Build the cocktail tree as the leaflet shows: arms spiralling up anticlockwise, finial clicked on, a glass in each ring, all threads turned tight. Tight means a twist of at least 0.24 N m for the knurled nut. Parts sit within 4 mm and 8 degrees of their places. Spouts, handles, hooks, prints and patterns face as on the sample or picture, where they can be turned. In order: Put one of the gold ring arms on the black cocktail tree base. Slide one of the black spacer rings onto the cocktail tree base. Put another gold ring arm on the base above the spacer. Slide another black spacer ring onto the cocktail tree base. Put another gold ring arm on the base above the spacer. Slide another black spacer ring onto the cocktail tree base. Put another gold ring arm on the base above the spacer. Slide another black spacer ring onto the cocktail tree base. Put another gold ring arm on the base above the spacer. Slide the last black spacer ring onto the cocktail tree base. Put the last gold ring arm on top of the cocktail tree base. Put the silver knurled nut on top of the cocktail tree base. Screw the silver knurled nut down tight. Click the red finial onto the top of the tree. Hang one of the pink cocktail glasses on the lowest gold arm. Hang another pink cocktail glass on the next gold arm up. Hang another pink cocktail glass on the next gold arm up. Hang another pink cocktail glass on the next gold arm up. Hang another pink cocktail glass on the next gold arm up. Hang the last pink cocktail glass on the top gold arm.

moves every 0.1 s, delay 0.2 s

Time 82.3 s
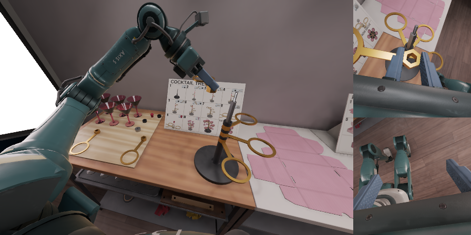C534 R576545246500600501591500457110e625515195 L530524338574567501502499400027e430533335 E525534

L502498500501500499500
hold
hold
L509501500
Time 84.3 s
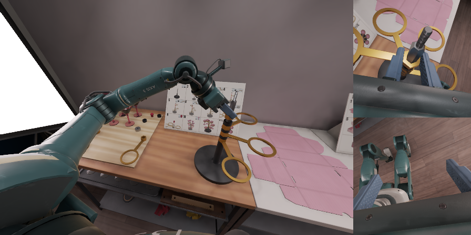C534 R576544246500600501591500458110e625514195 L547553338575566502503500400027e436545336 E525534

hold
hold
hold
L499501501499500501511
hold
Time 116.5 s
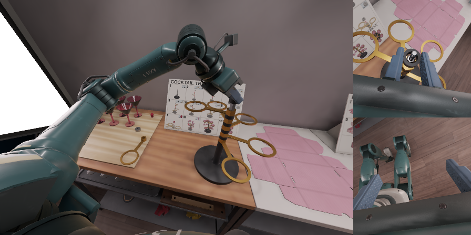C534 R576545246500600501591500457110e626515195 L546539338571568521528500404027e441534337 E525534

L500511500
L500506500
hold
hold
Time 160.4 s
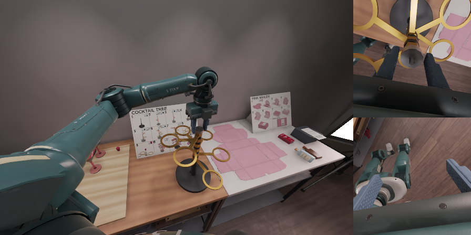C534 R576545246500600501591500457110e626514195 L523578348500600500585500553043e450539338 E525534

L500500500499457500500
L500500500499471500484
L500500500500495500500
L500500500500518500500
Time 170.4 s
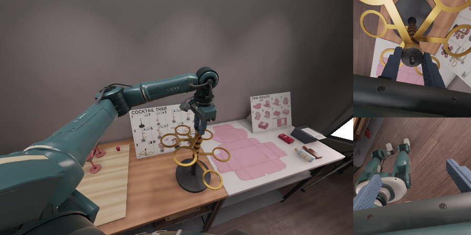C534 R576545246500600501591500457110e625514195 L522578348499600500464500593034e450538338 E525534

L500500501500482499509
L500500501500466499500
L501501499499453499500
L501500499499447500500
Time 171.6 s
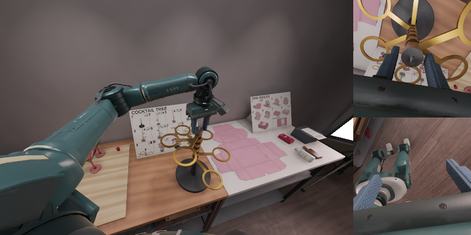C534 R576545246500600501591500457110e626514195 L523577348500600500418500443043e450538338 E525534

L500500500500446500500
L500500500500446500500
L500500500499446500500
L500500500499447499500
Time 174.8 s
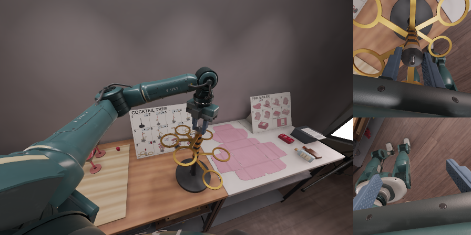C534 R576545246500600501591500457110e626515195 L522578348500600500561500421034e450538338 E525534

L500500501501554500500
L501500501501553500500
L501500501501554499500
L500499501501553499500
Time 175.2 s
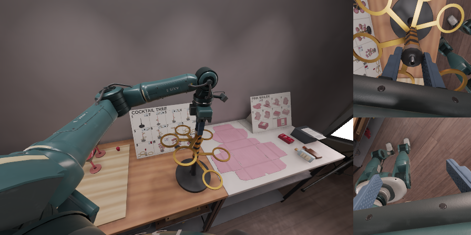C534 R576545246500600501591500457110e626515195 L522578348500600499483499401034e450538338 E525534

L500499501501554499500
L500499501501554499500
L501499501501553499500
L501499501501552499500
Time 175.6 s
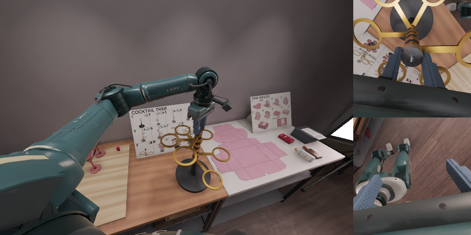C534 R576545246500600501591500457110e625515195 L522578348499600499417499445034e450538338 E525534

L500499500501553499500
L500499500501553499500
L500499500501554499500
L500499500500554499500
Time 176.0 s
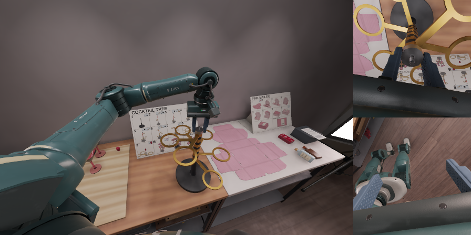C534 R576545246500600501591500457110e625514195 L522578348499600500402499521034e450538338 E525534

L500499500500552499500
L500499500500543500500
L500499500500530500500
L500499501500516500500
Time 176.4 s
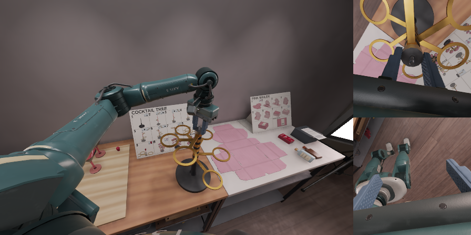C534 R576545246500600501591500457110e625514195 L522578348500600500446500584034e450538338 E525534

hold
hold
L500499501500500500500
hold
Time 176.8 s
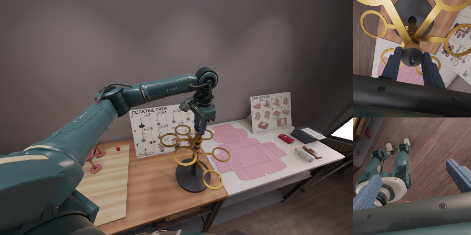C534 R576545246500600501591500457110e625515195 L523578348500600500465500594034e450538338 E525534

L500499501500498500510
L500499501500492500509
L500499500500482500500
L500500499499467500500
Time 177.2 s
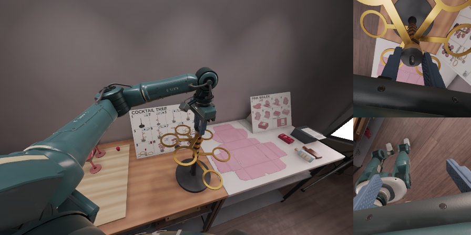C534 R576545246500600501591500457110e626514195 L523578348500600500460500592043e450538338 E525534

L500501500499454500500
L500501500500449500500
L500500500500448500500
L500500500499447500500
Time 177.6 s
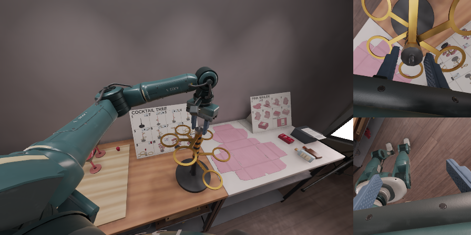C534 R576545246500600501591500457110e626515195 L523578348500600500414500551043e450538338 E525534

L500500500499446500500
L500500500500447500500
L500500500500448500500
L500500499500448500500e499498501
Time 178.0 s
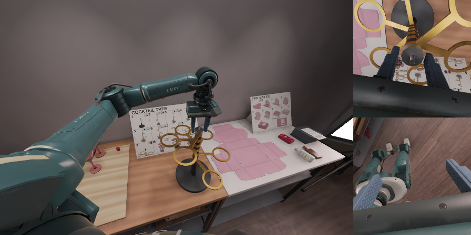C534 R576545246500600501591500457110e626515195 L523578348500600500404500472043e450538338 E525534

L500500500500447500500
L500500500499447500500
L500500500499447499500
L500500500500447500500
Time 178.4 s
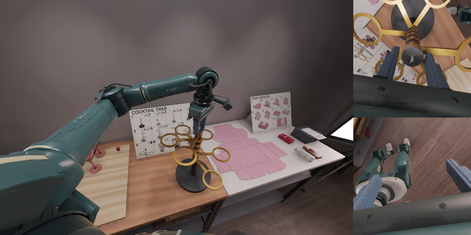C534 R576545246500600501591500457110e626514195 L523578348500600500453500412043e450538338 E525534

L500500500500447500500
L500500500500447500500
L500500500500447500500
L500500500499447500500
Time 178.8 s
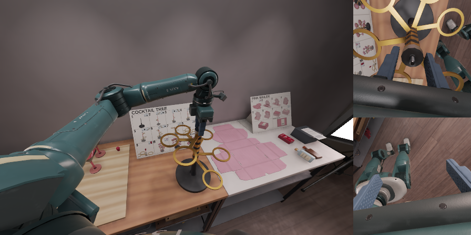C534 R576545246500600501591500457110e625514195 L523578348500600500542500409043e450538338 E525534

L500500500499448500500
L500500500500447500500
L500500500500447500500
L500500500499447500500
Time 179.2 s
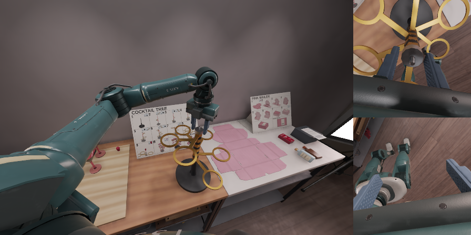C534 R576545246500600501591500457110e626514195 L523578348500600500591500458043e450539338 E525534

L500500500499447500500
L500500500500447500500e498498500
L500500500500449500500
L500500500500459500500
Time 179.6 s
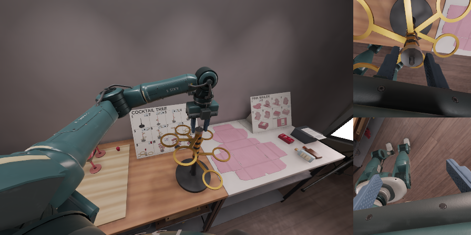C534 R576545246500600501591500457110e625514195 L523578348500600500593500537043e450539338 E525534

L500500500499472500484
L500500500500494500500
L500500500500515500500
L501500500500532500500
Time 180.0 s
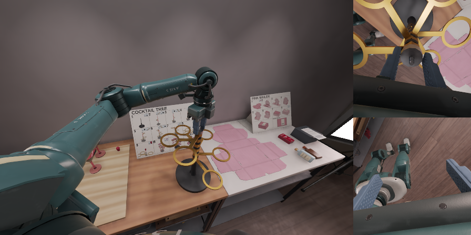C534 R576545246500600501591500457110e626514195 L522578348500600500571500571034e450539338 E525534

L501500500501542500500
L501500500501546500500
L500500500500547500490
L500500500500547500500
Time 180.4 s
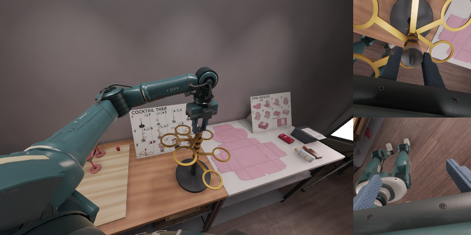C534 R576545246500600501591500457110e626515195 L523578348500600500599500511034e450539338 E525534

L500500500500546500500
L500500500500547500500
L500500500501545500500
L500500500501538499500
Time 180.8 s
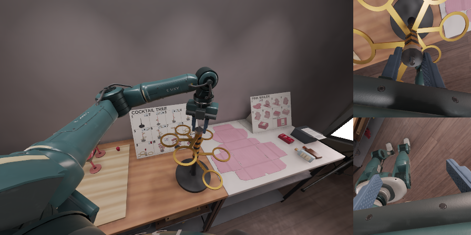C534 R576545246500600501591500457110e625515195 L523578348500600500587500451034e450538338 E525534

L500500500500532500500
L500500500500528500500
L500499500500528500500
L500499500500528500500
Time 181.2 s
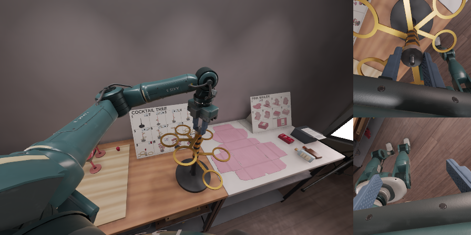C534 R576545246500600501591500457110e626515195 L523578348500600500551500414034e450538338 E525534

L500499500500527500500
L500499500500527500500
L500499501500528500500
L500499501501528500500
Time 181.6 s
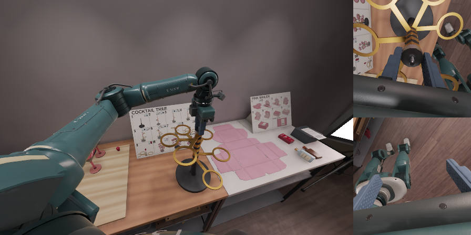C534 R576545246500600501591500457110e625514195 L523578348500600500512500401034e450538338 E525534

L500499501501527500500
L500499501501527500500
L500499501501528500500
L500499501501528500500
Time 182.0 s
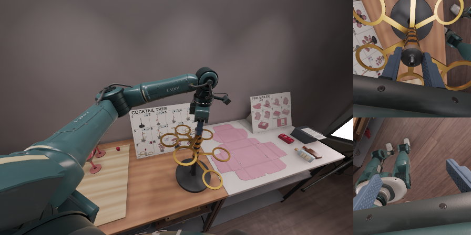C534 R576545246500600501591500457110e625514195 L523578348500600499470499405034e450538338 E525534

L500499501501528499500
L500499501501528499500
L500499501501526500500
L500499501501520500500
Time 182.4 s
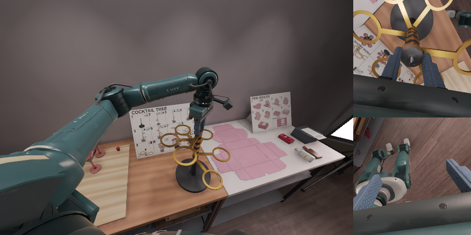C534 R576545246500600501591500457110e625514195 L523578348500600499433499425034e450538338 E525534

L500499501501513500500
L500499501501510500500
L500499501501510499500
L501499500500510499500
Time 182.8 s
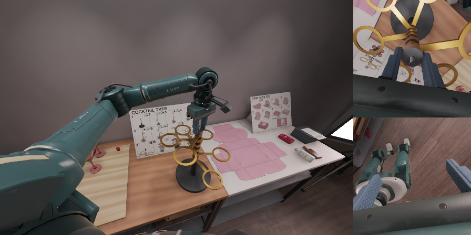C534 R576545246500600501591500457110e626514195 L523578348499600500418499443033e450538338 E525534

L500499500500510500500
L501499500500516500500
L501499500500523500500
L501499500500520500500
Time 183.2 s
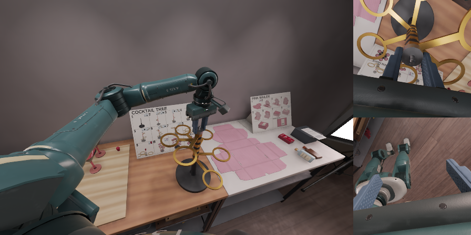C534 R576545246500600501591500457110e626515195 L522578348500600500409500459032e450538338 E525534

L500499500501513500500
L500499500501510500500
L500500500500499500500
hold
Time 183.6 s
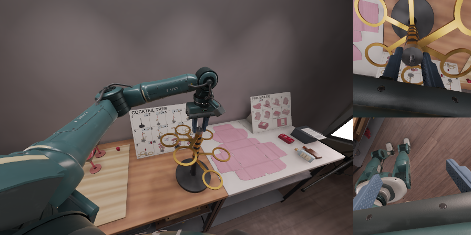C534 R576545246500600501591500457110e625515195 L522578348500600500402500481032e450538337 E525534

hold
hold
hold
L500500500500505500490
L500500500500509500500
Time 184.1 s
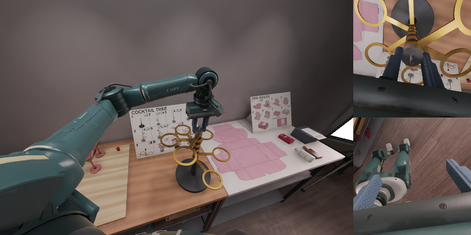C534 R576545246500600501591500457110e626514195 L522578348500600500403500478032e450538338 E525534

L500500500500508500500
hold
hold
hold
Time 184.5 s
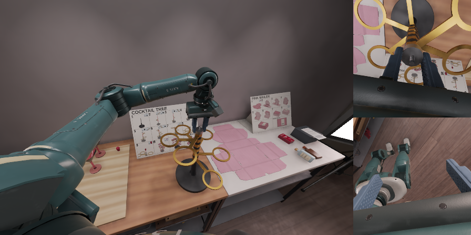C534 R576545246500600501591500457110e626515195 L522578348500600500401500486032e450538338 E525534

hold
L500500500500512500500
L500500500500521500500
L500500500500516500500
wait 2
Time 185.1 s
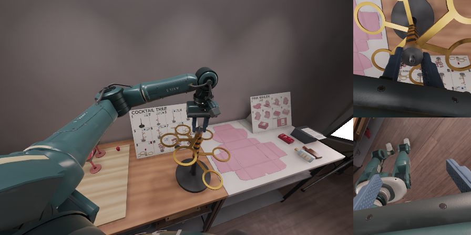C534 R576545246500600501591500457110e625515195 L522578348500600500400500504032e450538338 E525534

L500499500500501500516
hold
hold
L500501500500499500500
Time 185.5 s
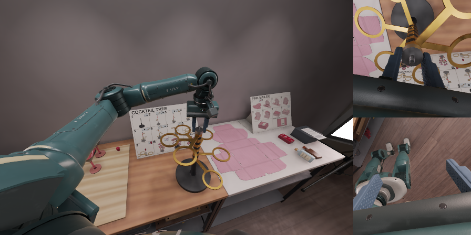C534 R576545246500600501591500457110e626515195 L523578348500600500400500507042e450538338 E525534

L500501500500490500500
L500500500500479500500
L500500500500466500500
L500500500500456500500
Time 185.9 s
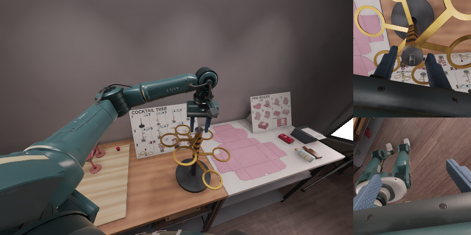C534 R576545246500600501591500457110e626515195 L523578348500600500400500496048e450538338 E525534

L500500500499453500500
L500500500499451500500
L500500500500451500500
L500500500500452500500
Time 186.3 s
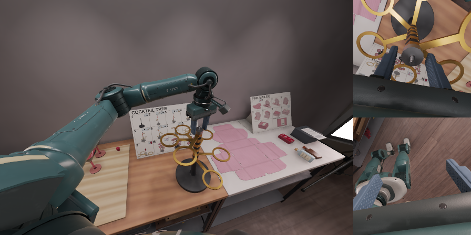C534 R576545246500600501591500457110e626515195 L523578348500600499424500436048e450539338 E525534

L500500500500452500500
L500500500500451500500
L500500500499451500500
L500500500499452500500
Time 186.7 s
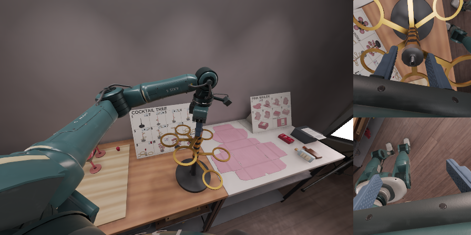C534 R576545246500600501591500457110e626514195 L523578348500600500488500401048e450539338 E525534

L500500500500452500500
L500500500500453500500
L500500500500462500500
L500498500500472500500
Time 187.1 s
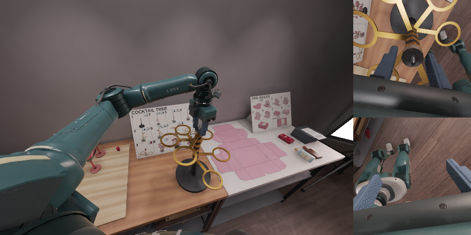C534 R576545246500600501591500457110e626515195 L523578348500600500557500418048e450539338 E525534

Re500500500 L500491500500485500500e500488500
L499483500500495500500e500480500
L495478502501496500500e494480499
L489478504502494499500e487479498
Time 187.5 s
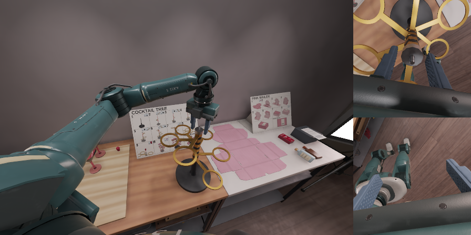C534 R576545246500600501591500457110e626514195 L523575348500600500582500443048e450535337 E525534

L476485510504491498500e473485497
L462494516505488497490e458494495
L453501519505486497500
L450504519506486498500
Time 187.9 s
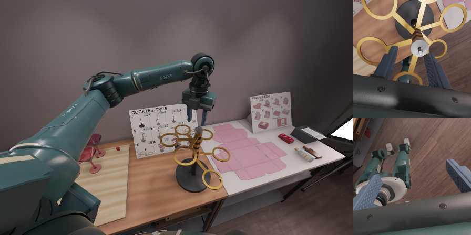C534 R576545246500600501591500457110e625514195 L515567351502600505588500453048e438529336 E525534

L451506519506486498500
L451509519505486498500
L452512519505486499500
L452515519505486500500
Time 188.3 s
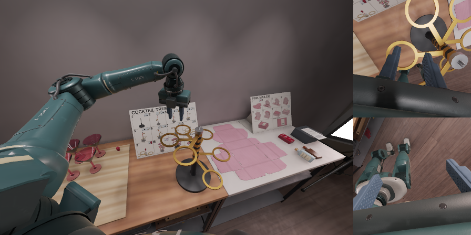C534 R576545246500600501591500457110e625514195 L493569360504599514596500473038e418532330 E525534

L453518518504486500500
L453520518504486500500
L455522517505486500500
L455523517504487501500
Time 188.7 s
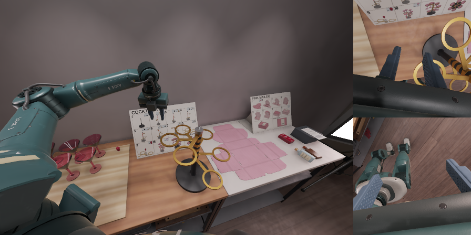C534 R576545246500600501591500457110e625514195 L472577368501598522600500495038e403536322 E525534

L455525517504487501500
L456526517504487501500
L457527516503487501500
L457527515503487500500
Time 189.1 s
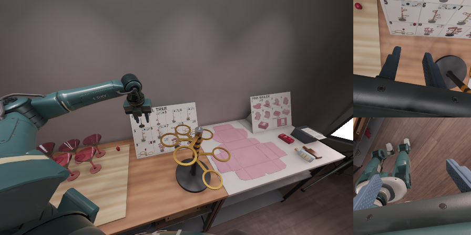C534 R576545246500600501591500457110e625514195 L451588375495596527599500515038e394539314 E525534

L458529515503487500500
L458530514502488501500
L459531514502488501500e495500495
L460533513502488501500
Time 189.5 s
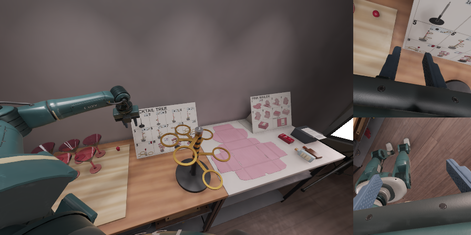C534 R576545246500600501591500457110e626514195 L432600382489595530594500535038e389541309 E525534

L461534511502488501500
L463537509502488501500
L466539507502488501500
L468541505501488501500
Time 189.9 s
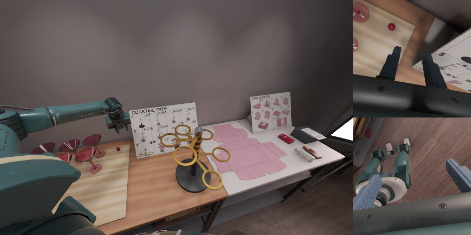C534 R576545246500600501591500457110e626515195 L415615387482594530586500551038e389543309 E525534

L473542502501489501500
L478542499501490501500
L485533498501493501500
L492522498501495500500
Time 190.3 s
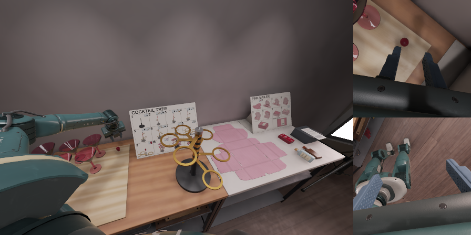C534 R576545246500600501591500457110e626515195 L401634389476593527575500566038e393548312 E525534

L497511498
hold
hold
hold
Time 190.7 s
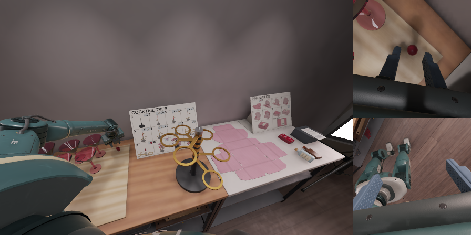C534 R576545246500600501591500457110e626515195 L398642388474593527571500570038e394551313 E525534

L499509502
L499518504
L500524504499500500500
L499524504
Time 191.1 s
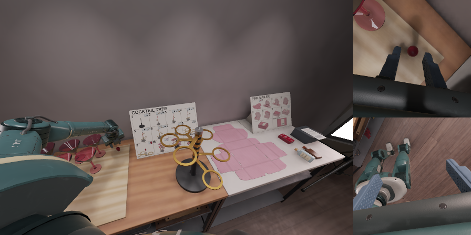C534 R576545246500600501591500457110e626515195 L397646389474593527571500570038e396553314 E525534

L499521503e513510508
L499516502500500500462
L500507501
hold
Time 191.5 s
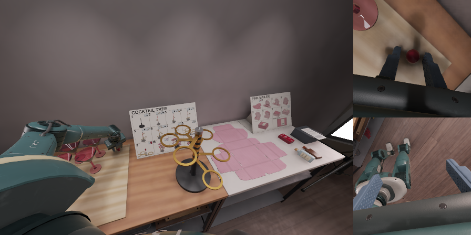C534 R576545246500600501591500457110e626515195 L397655391474593526571500570033e402558318 E525534

hold
L500500500
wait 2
L500491501
L501481500500502500500
